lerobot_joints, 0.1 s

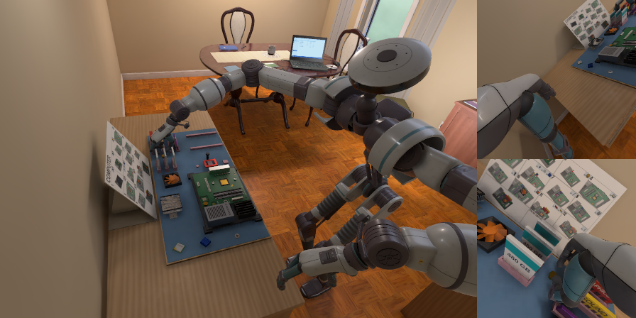R joints 117 62 -108 77 89 -35 8, 852 -502 46, -1 1 -100, 98 17 -1, 11, tips 24 36 134, 26 80 135, 9 54 93. L joints 56 100 -29 129 86 -49 18, 557 415 237, -1 1 -100, -94 34 1, 119, tips 22 14 152, 30 -130 154, 6 -130 154. Torso joints 427. Base. Camera 918 674 949, -31 -72 -63, -94 33 9
{"right_j1.pos": 116.6, "right_j2.pos": 61.8, "right_j3.pos": -108.1, "right_j4.pos": 77.2, "right_j5.pos": 89.2, "right_j6.pos": -34.6, "right_j7.pos": 7.9, "right_grip.pos": 9, "right_thumb_x.pos": 24.1, "right_thumb_y.pos": 35.7, "right_thumb_z.pos": 133.5, "right_index_x.pos": 25.8, "right_index_y.pos": 80.4, "right_index_z.pos": 135.5, "right_middle_x.pos": 8.8, "right_middle_y.pos": 54.2, "right_middle_z.pos": 92.6, "left_j1.pos": 55.9, "left_j2.pos": 100.2, "left_j3.pos": -28.9, "left_j4.pos": 128.6, "left_j5.pos": 85.6, "left_j6.pos": -48.6, "left_j7.pos": 18.1, "left_grip.pos": 100, "left_thumb_x.pos": 21.5, "left_thumb_y.pos": 13.7, "left_thumb_z.pos": 151.9, "left_index_x.pos": 29.9, "left_index_y.pos": -129.7, "left_index_z.pos": 153.6, "left_middle_x.pos": 5.8, "left_middle_y.pos": -130.2, "left_middle_z.pos": 154.5, "t1.pos": 427.5, "forward.pos": 0.0, "left.pos": 0.0, "turn_left.pos": 0.0}

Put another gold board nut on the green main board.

{"right_j1.pos": 116.2, "right_j2.pos": 61.6, "right_j3.pos": -108.0, "right_j4.pos": 77.0, "right_j5.pos": 89.1, "right_j6.pos": -34.2, "right_j7.pos": 7.9, "right_grip.pos": 9, "right_thumb_x.pos": 24.2, "right_thumb_y.pos": 35.8, "right_thumb_z.pos": 133.5, "right_index_x.pos": 26.0, "right_index_y.pos": 79.8, "right_index_z.pos": 135.5, "right_middle_x.pos": 8.8, "right_middle_y.pos": 54.2, "right_middle_z.pos": 92.7, "left_j1.pos": 55.9, "left_j2.pos": 100.1, "left_j3.pos": -28.9, "left_j4.pos": 128.6, "left_j5.pos": 85.6, "left_j6.pos": -48.7, "left_j7.pos": 18.1, "left_grip.pos": 100, "left_thumb_x.pos": 21.5, "left_thumb_y.pos": 13.7, "left_thumb_z.pos": 151.9, "left_index_x.pos": 29.9, "left_index_y.pos": -129.7, "left_index_z.pos": 153.6, "left_middle_x.pos": 5.8, "left_middle_y.pos": -130.2, "left_middle_z.pos": 154.5, "t1.pos": 427.5, "forward.pos": 0.0, "left.pos": 0.0, "turn_left.pos": 0.0}
